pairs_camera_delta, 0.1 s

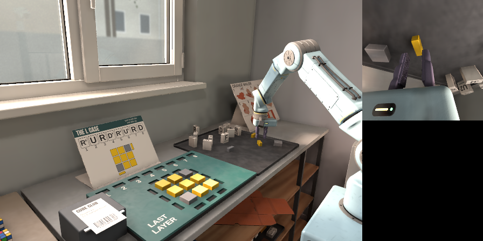R 377 75 1238, -1 97 26, -100 -2 1, 25. Camera 445, 1 -96 -26

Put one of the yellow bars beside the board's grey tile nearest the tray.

position x=+0 y=+2 z=+1 rotation rx=+0.0 ry=+0.2 rz=+0.0
